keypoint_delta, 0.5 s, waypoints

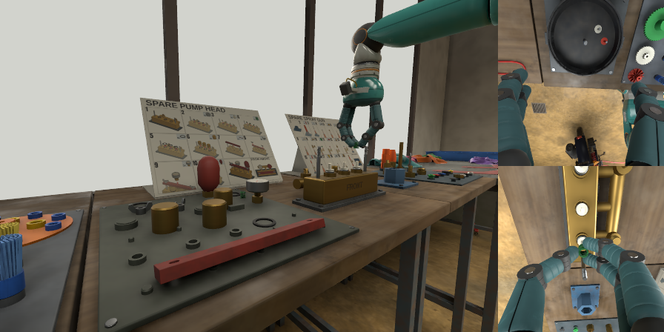R 271 -8 535, -3 100 3, -59 -4 81, 3, tips 0 -11 145, 12 10 146, -12 9 146. L -577 -66 -107, 0 100 0, 82 0 57, 126, tips 0 75 145, 12 -74 147, -12 -74 147. Base. Head -34 6. Camera 126, 0 10 99, 100 0 0

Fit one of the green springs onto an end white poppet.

R505524507499500505505500499t500503499i500498499m500498499 L500500500500500501500501501 B500500500
